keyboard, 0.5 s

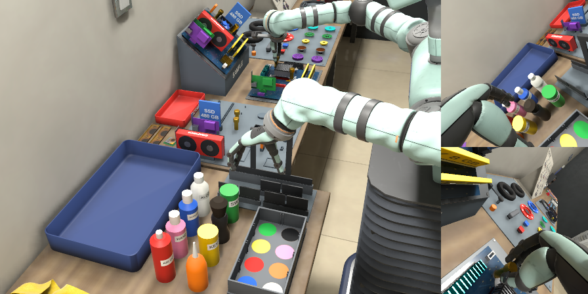R 180 778 1650, 1 100 -1, 24 0 97, 14, tips 12 26 105, 20 52 105, 4 53 105. L 54 609 770, 6 100 -2, 94 -6 -33, 81, tips 13 10 103, 18 -89 104, 3 -90 105. Base. Camera 841, -2 58 81, 100 4 0

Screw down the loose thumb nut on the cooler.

R> d1 s1 q58 z10 thumb 0 -6 0 index 0 5 0 middle 0 5 0 L> d1 r1
